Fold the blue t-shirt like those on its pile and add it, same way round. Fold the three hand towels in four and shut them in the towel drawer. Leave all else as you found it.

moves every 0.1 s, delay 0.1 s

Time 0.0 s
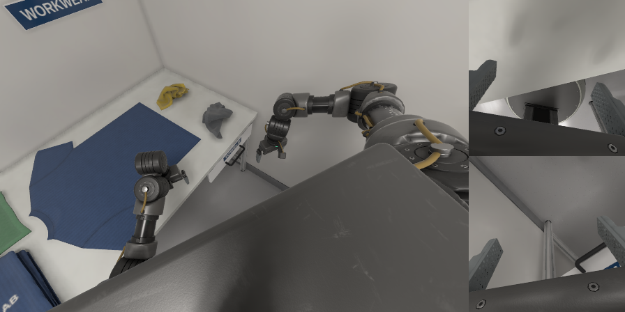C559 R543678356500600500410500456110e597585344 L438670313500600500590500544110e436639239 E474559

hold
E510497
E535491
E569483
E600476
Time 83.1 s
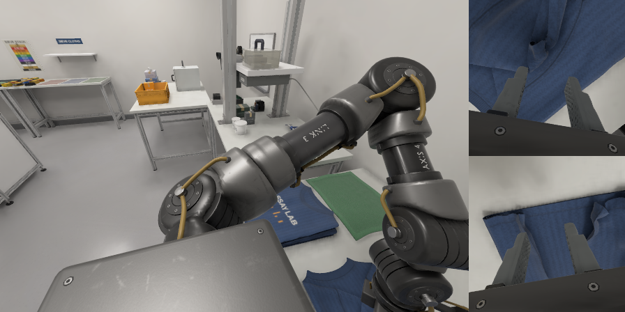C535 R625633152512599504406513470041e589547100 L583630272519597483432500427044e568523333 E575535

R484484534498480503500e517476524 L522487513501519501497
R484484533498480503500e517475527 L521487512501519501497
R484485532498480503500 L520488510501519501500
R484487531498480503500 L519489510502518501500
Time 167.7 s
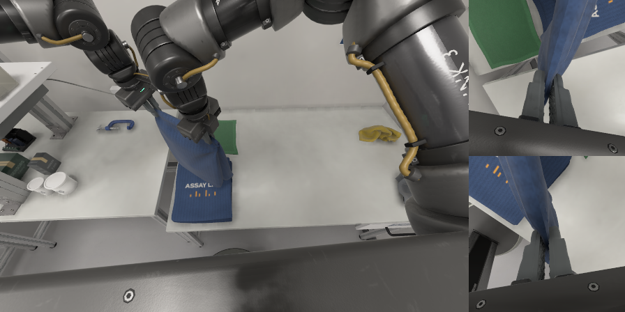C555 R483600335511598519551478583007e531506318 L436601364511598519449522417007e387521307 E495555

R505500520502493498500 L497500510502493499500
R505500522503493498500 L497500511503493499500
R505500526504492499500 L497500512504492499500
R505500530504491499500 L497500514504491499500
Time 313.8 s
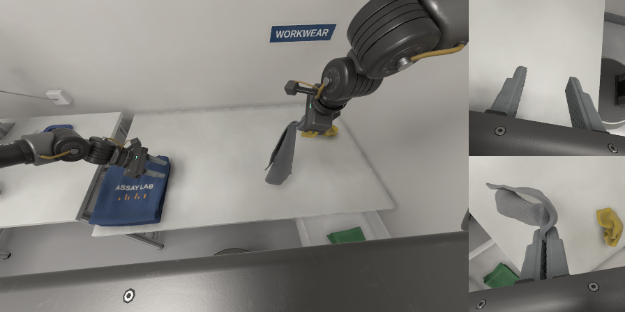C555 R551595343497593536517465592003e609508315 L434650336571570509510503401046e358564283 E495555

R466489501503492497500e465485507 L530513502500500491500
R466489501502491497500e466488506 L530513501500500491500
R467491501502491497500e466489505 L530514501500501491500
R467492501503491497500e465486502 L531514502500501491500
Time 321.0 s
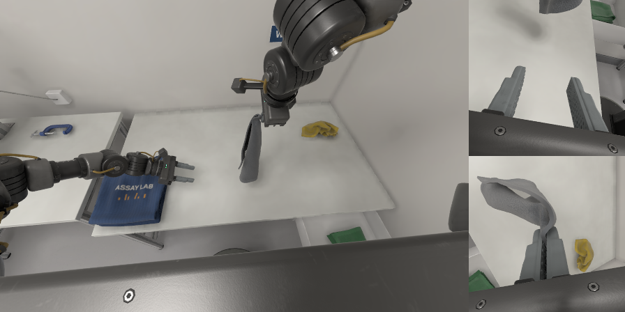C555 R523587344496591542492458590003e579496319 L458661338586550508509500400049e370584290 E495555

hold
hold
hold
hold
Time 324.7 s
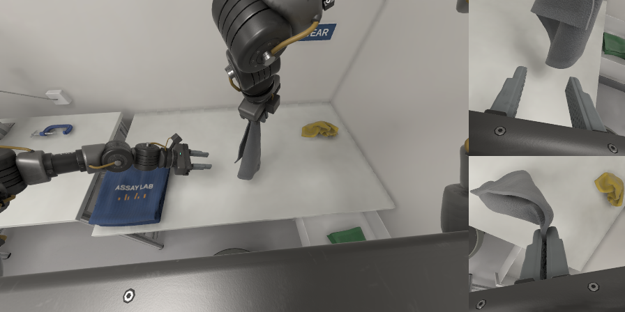C555 R523587344526591533555458572003e555491315 L478640342584548525529500404046e372580294 E495555

R500500499500512500500e488496495 L515489504500497500500
R501500500501509500500 L515489504500497500500
R501500500500506500500 L515488504500497500500
R500500500500505500500 L517489503500497500500
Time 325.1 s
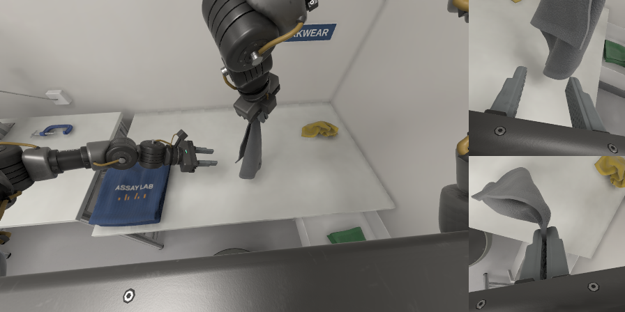C555 R523588344530591530565458563003e552490314 L484635343583548528532500405046e374580296 E495555

R500499500500504500500 L517489504500497500497
R500500500500504500500 L517489504
R500500500500504500500 L516489504500498499500
R500500499 L511493502
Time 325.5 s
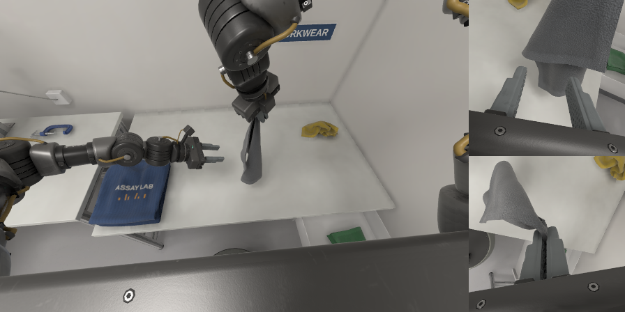C555 R523587344532591528568458560003e551490314 L489632345582548531535500406043e377580299 E495555

hold
L501499500
hold
hold
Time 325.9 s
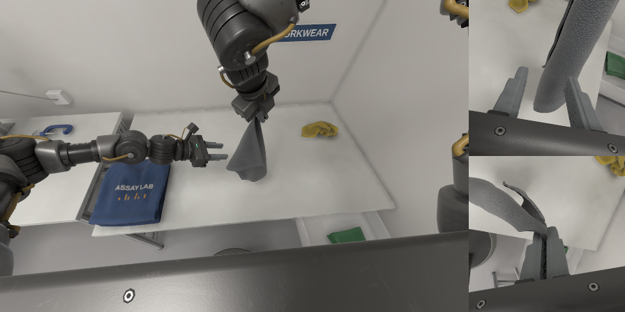C555 R523588344532591527569458559003e550490314 L492630345582547532536500407043e379580300 E495555

hold
hold
hold
hold
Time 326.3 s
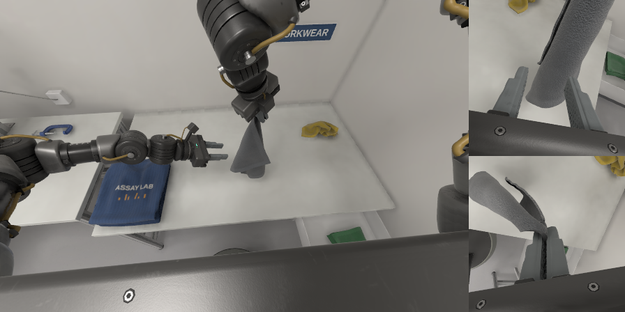C555 R523588344532591527569458559003e550490314 L492630345582547532536500407043e379580300 E495555

hold
hold
hold
hold
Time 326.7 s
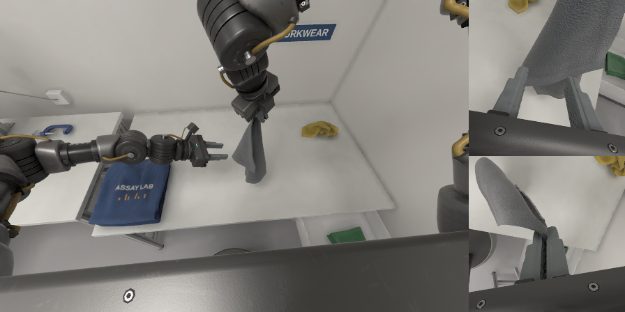C555 R523587344532591527569458559003e550490314 L492630345582547532536500407043e379580300 E495555

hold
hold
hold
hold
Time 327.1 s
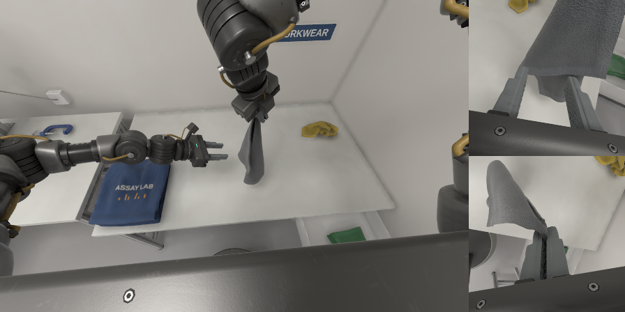C555 R523588344532591527569458559003e550490314 L492630345582547532536500407043e379580300 E495555

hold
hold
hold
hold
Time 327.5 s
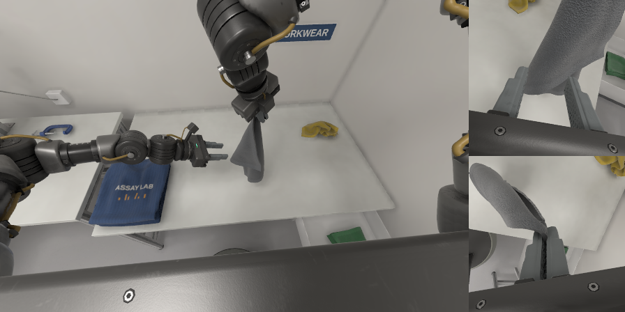C555 R523588344532591527569458559003e550490314 L492630345582547532536500407043e379580300 E495555

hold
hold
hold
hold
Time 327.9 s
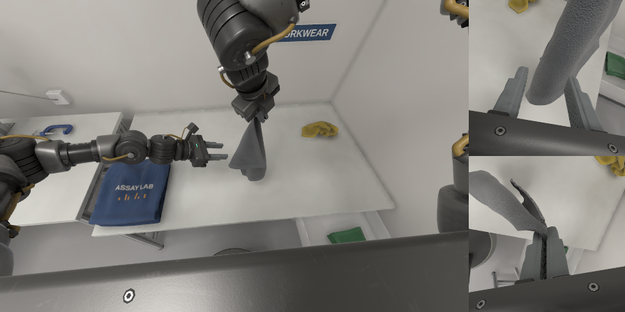C555 R523588344532591527569458559003e550490314 L492630345582547532536500407043e379580300 E495555

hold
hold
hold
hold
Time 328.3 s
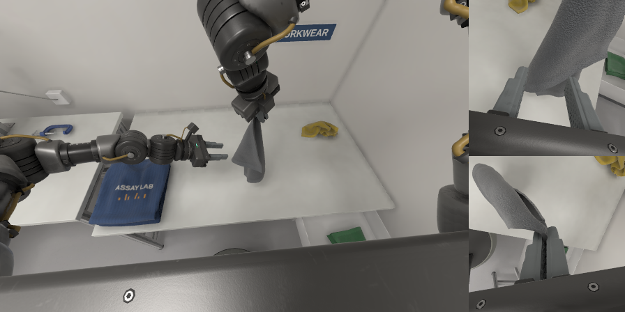C555 R523588344532591527569458559003e550490314 L492630345582547532536500407043e379580300 E495555

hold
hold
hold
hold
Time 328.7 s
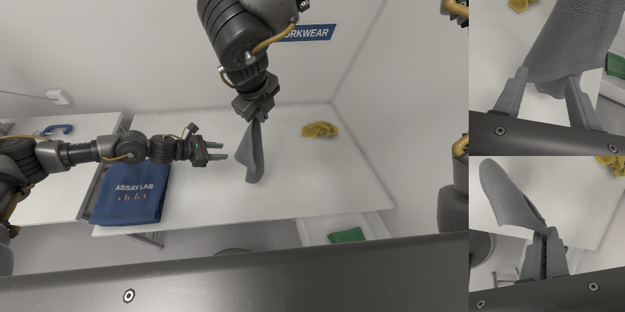C555 R523588344532591527569458559003e550490314 L492630345582547532536500407043e379580300 E495555

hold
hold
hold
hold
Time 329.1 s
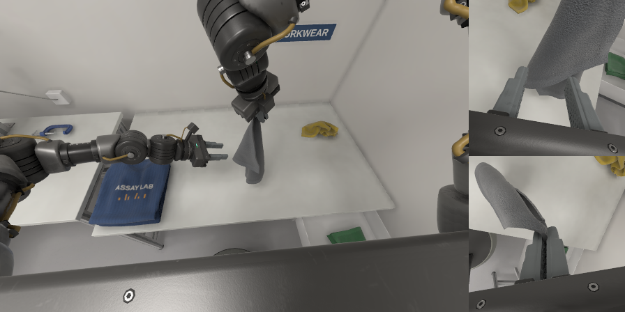C555 R523588344532591527569458559003e550490314 L492630345582547532536500407043e379580300 E495555

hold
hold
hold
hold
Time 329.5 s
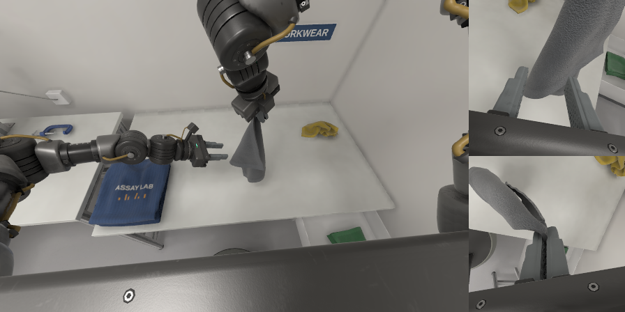C555 R523588344532591527569458559003e550490314 L492630345582547532536500407043e379580300 E495555

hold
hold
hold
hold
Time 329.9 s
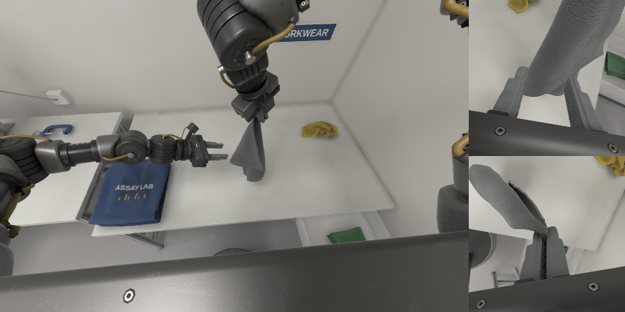C555 R523588344532591527569458559003e550490314 L492630345582547532536500407043e379580300 E495555

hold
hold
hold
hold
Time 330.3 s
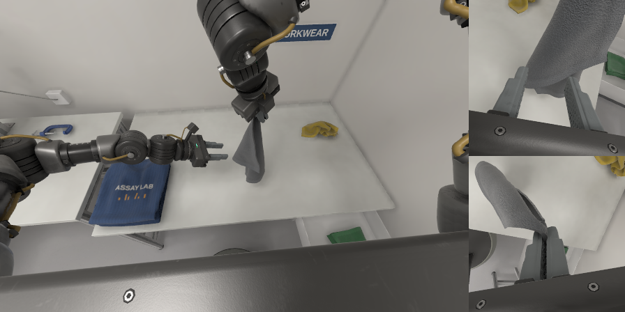C555 R523588344532591527569458559003e550490314 L492630345582547532536500407043e379580300 E495555

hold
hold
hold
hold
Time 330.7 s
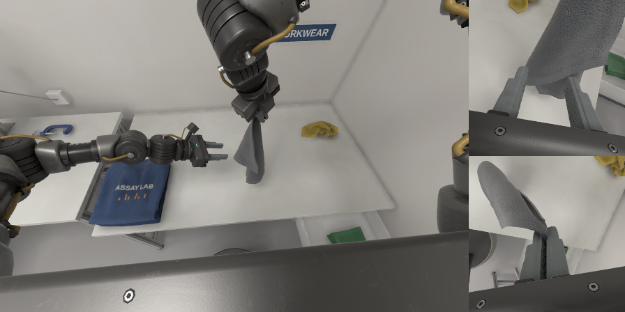C555 R523588344532591527569458559003e550490314 L492630345582547532536500407043e379580300 E495555

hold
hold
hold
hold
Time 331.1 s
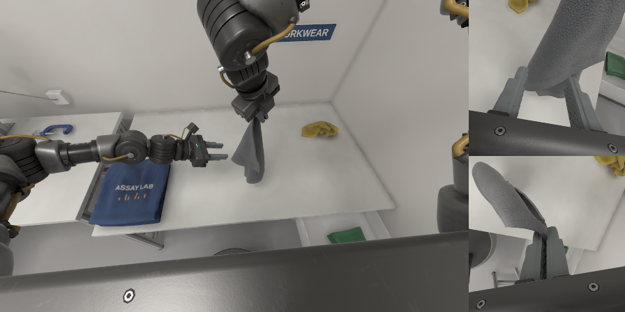C555 R523588344532591527569458559003e550490314 L492630345582547532536500407043e379580300 E495555

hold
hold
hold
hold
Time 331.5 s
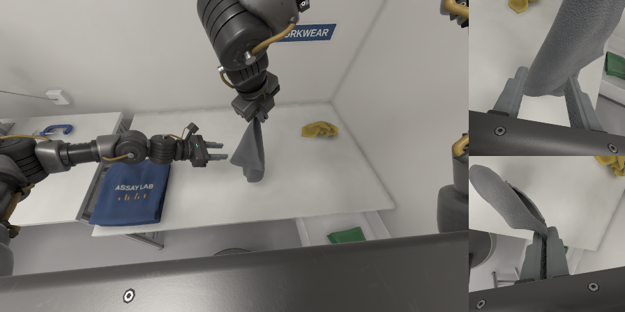C555 R523588344532591527569458559003e550490314 L492630345582547532536500407043e379580300 E495555

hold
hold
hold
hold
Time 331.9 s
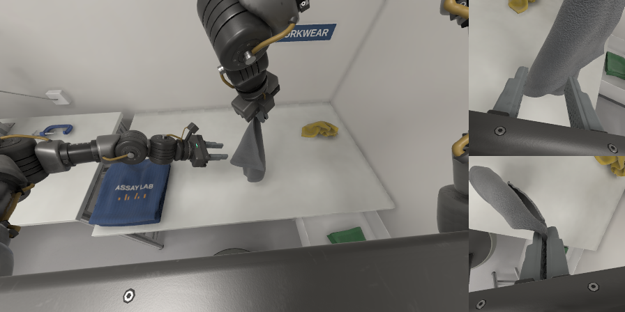C555 R523588344532591527569458559003e550490314 L492630345582547532536500407043e379580300 E495555

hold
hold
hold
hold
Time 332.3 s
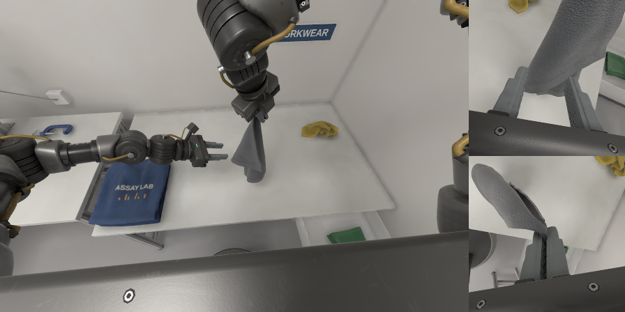C555 R523588344532591527569458559003e550490314 L492630345582547532536500407043e379580300 E495555

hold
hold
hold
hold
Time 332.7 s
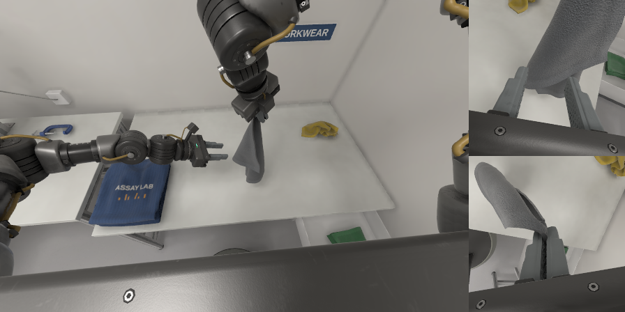C555 R523588344532591527569458559003e550490314 L492630345582547532536500407043e379580300 E495555

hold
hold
R501500500500502501500
R501500500501505501500
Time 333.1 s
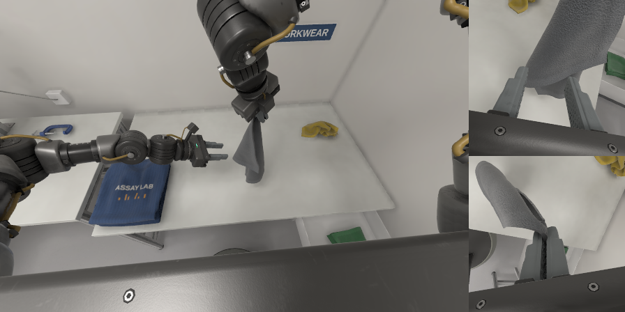C555 R523588344532591527569458559003e550490314 L492630345582547532536500407043e379580300 E495555

R501500500501507501500
R500500499501507501500
R500499499500506501500
R501499499500507501500
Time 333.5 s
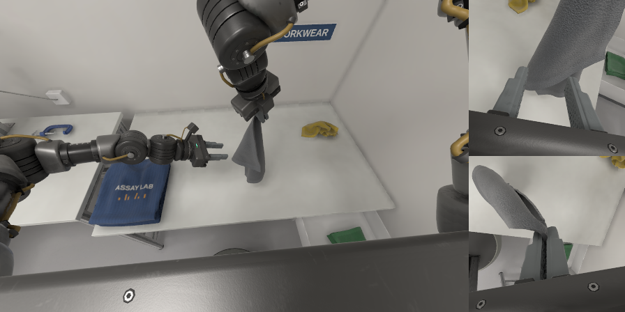C555 R523588343533591525575458552003e550491314 L492630345582547532536500407043e379580300 E495555

R501500499500511502500e497496496
R502500499501515503500e495494493 Le500496502
R501500498501517503500
R501499498501517503500
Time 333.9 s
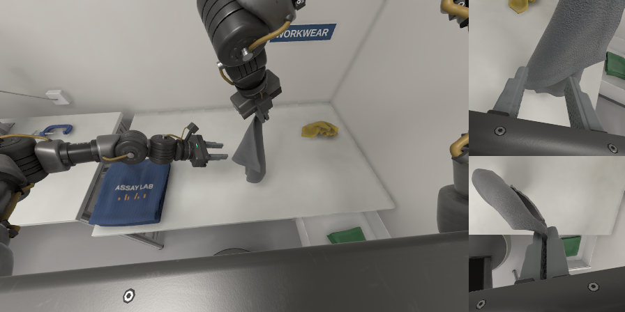C555 R524588343534592521582460541003e549490313 L492630345582547532536500407043e379579301 E495555

R501500498501517503500
R502500499501518503500
R502500499501518503500
R503500499501518503500
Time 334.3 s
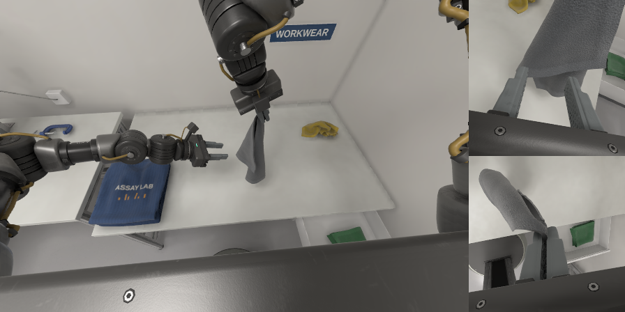C555 R524587343534593514591463521003e550491314 L492630345582547532536500407043e379579301 E495555

R502500498501517503500
R502500498501518503500
R502500498501518503500e506501503
R502500499501518503500
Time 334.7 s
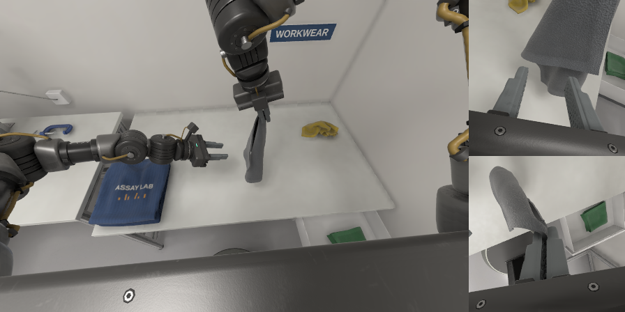C555 R525588342533594507594467496003e553493316 L492630345582547532536500407043e379579301 E495555

R502500499501517503500
R502500499501517503500e507500501
R502500498501517503500e505497498
R502500498501518503500
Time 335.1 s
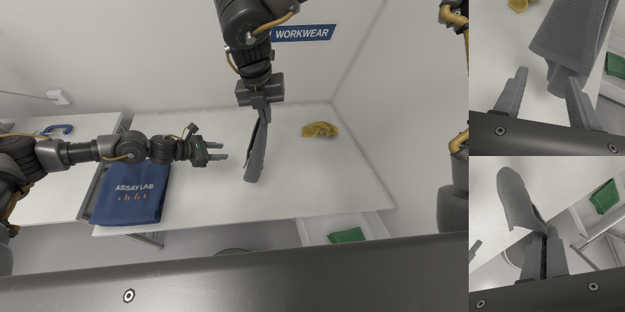C555 R525588342530595502593471477003e555493317 L492630345582547532536500407043e379579301 E495555

R501500498501518503500
R501500498501517503500
R502500499501517503500
R502500499501517503500
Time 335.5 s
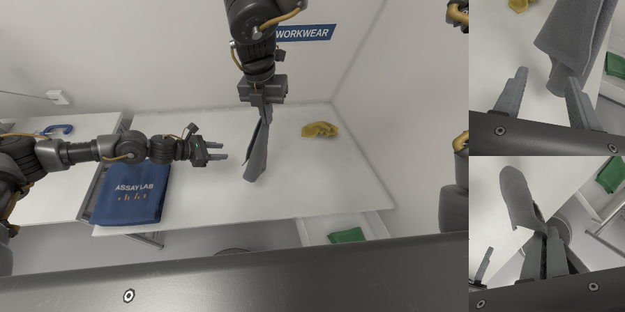C555 R526588341526596496585475454003e559494318 L492630345582547532536500407043e379579301 E495555

R502500499501517503500
R502500498501517503500e513502502
R502500498501517503500
R503500498501516503500
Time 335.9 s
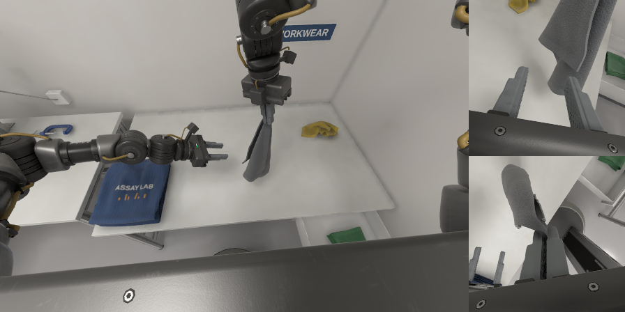C555 R527588341521597492574479436003e564495319 L492630345582547532536500407043e379579301 E495555

R502500498501516503500
R502500499501517503500
R502500499501517503500
R502500498501517503500
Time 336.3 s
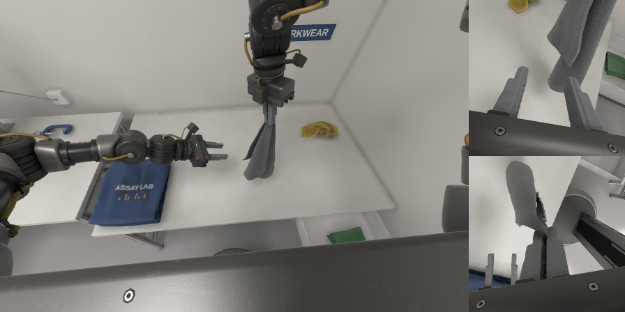C555 R527588340515598489559483421003e570497320 L492630345582547532536500407043e379579301 E495555

R502500498501517503500
R501500498501517503500
R501500499501517503500
R501500499501516503500
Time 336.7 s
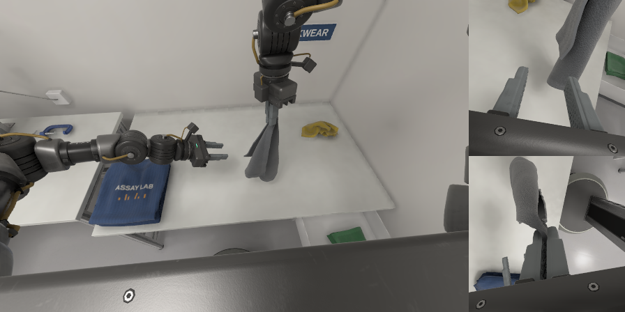C555 R528588340509599488544485411003e574499321 L492630345582547532536500407043e379579301 E495555

R500499500500512502500
R500499499500508501500
R500500499500506501500
R501500499501505501500
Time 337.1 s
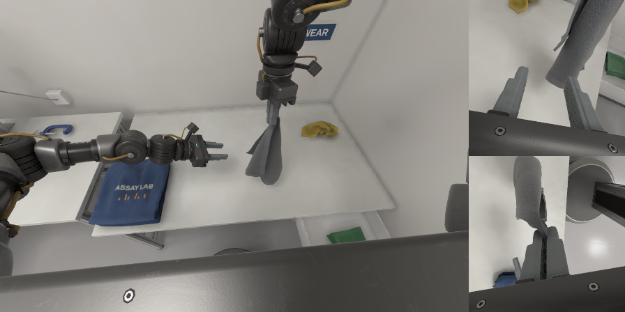C555 R528588339505599488530487405003e579501322 L492630345582547532536500407043e379579301 E495555

R501500499500505501500
R501500500500505501500
R501500500500506501500
R500500500501505501500
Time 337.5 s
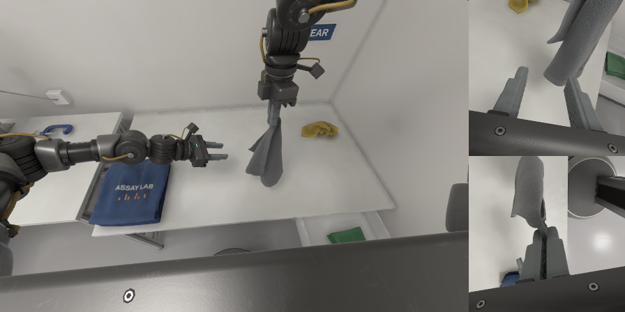C555 R528588339503599487524487404003e581502322 L492630345582547532536500407043e379579301 E495555

R500499499501505501500e503498498
R500500499500505501500
hold
R500500500500502500500
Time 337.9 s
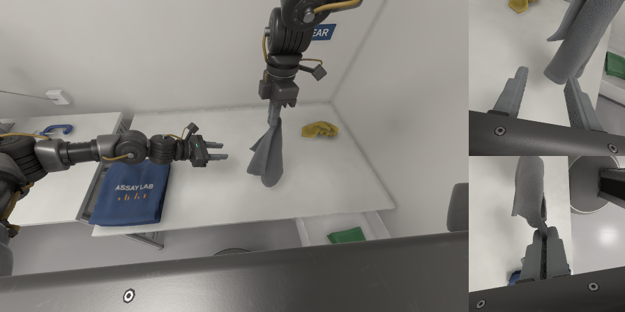C555 R529588339501599488518488402003e582501321 L492630345582547532536500407043e379579301 E495555

hold
hold
hold
hold
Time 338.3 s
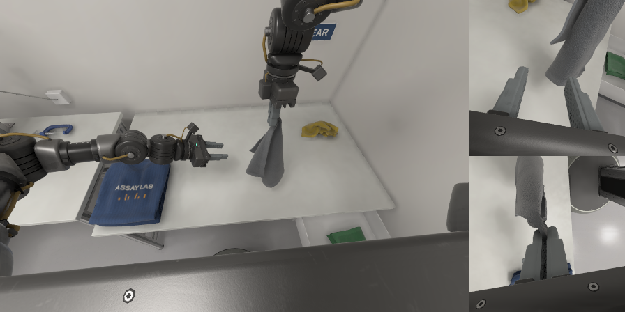C555 R528588339501599488518488402003e582501321 L492630345582547532536500407043e379579301 E495555

hold
hold
hold
hold
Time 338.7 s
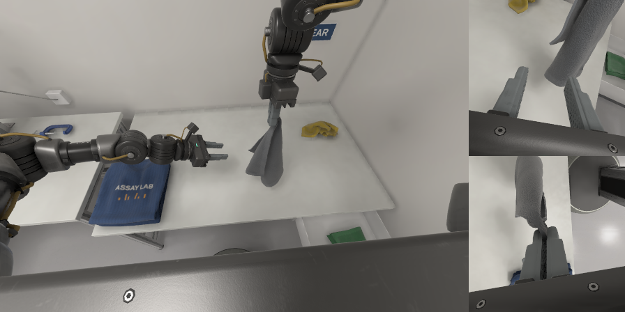C555 R528588339501599488518488402003e582501321 L492630345582547532536500407043e379579301 E495555

hold
hold
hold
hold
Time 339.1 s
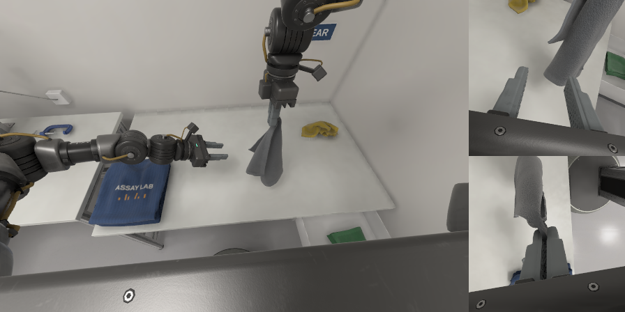C555 R528588339501599488518488402003e582501321 L492630345582547532536500407043e379579301 E495555

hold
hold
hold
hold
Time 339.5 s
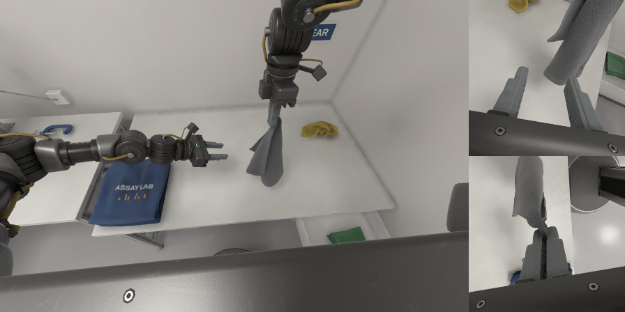C555 R528588339501599488518488402003e582501321 L492630345582547532536500407043e379579301 E495555

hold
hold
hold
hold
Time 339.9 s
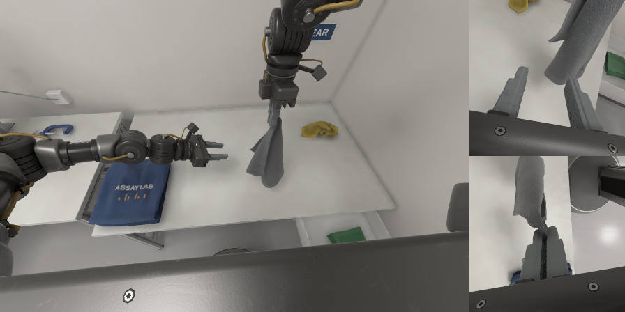C555 R528588339501599488518488402003e582501321 L492630345582547532536500407043e379579301 E495555

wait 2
L509501508500505500500
L518502515501510500500
L525503520501514499500
L525504519500514499500
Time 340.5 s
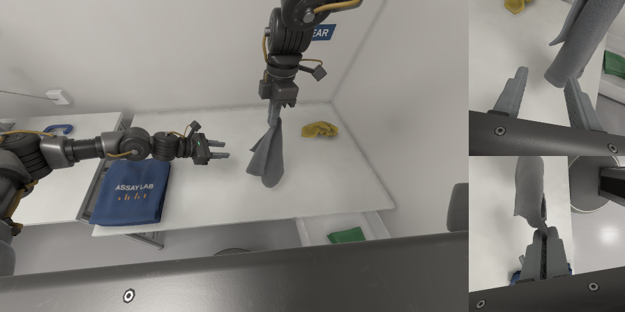C555 R528588339501599488518488402003e583501322 L495630348584547527531500405043e383578304 E495555

R501500500 L523504517500514499500
L522503514500514499497
L520504511500515499500
L520504508500515499500
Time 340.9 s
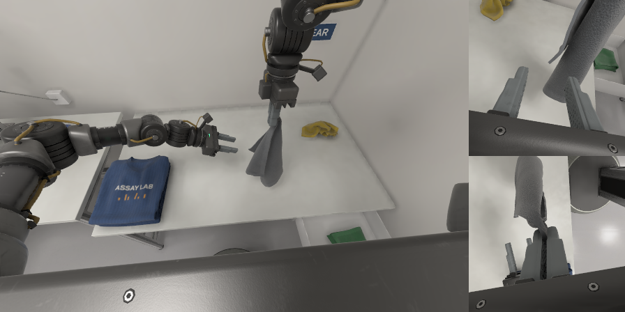C555 R528588339501599488518488402003e582501321 L504632354588545511513500401043e394578311 E495555

L519505506501514499500
L518506503500513500500
L517506501500510500500
L516505499500507500500
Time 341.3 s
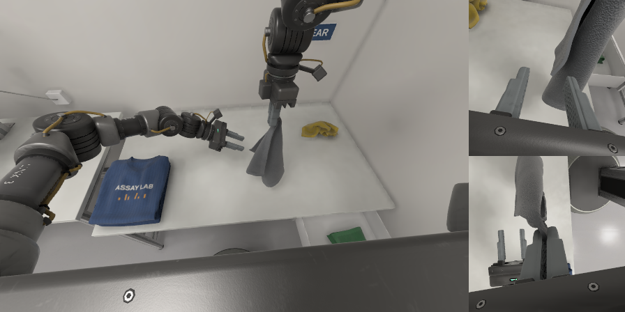C555 R528588339501599488518488402003e582501321 L511634357590544494494500400040e407577317 E495555

L515507497500504500500
L514507497500503500497
L514508497500503500500
L513507497500503500500
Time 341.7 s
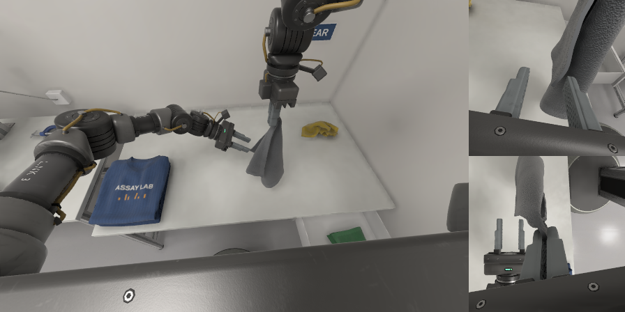C555 R528588339501599488518488402003e583501322 L518636356589544487486500401040e417578319 E495555

L512506497
L511505498
L509504498
L508504498
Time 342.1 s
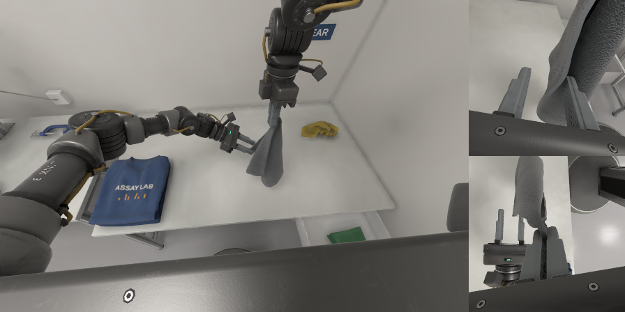C555 R528588339501599488518488402003e582501321 L522639355589544485483500401037e420579320 E495555

L508504498
L507503498
L505502499
L502501499
